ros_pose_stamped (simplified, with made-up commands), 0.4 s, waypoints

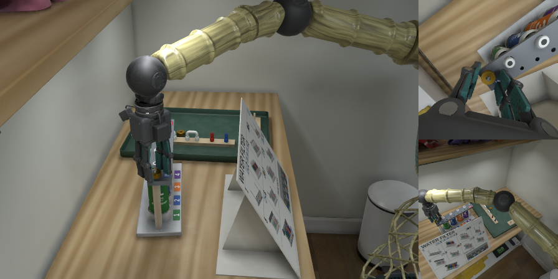R 925 160 998, -1 0 -100, -76 -65 1, 40. Base. Camera 815 1047 1557, -2 -88 -48, -100 2 0
pose: {position: {x: 0.9255, y: 0.1599, z: 0.9982}, orientation: {x: 0.908, y: -0.420, z: -0.005, w: 0.001}}
gripper: {position: 0.0399}
base: {forward: 0.0000, left: 0.0000, turn_left: 0.000}

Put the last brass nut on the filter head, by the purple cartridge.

pose: {position: {x: 0.9242, y: 0.1526, z: 1.0304}, orientation: {x: 0.907, y: -0.422, z: -0.005, w: 0.001}}
base: {forward: -0.0002, left: 0.0001, turn_left: 0.000}
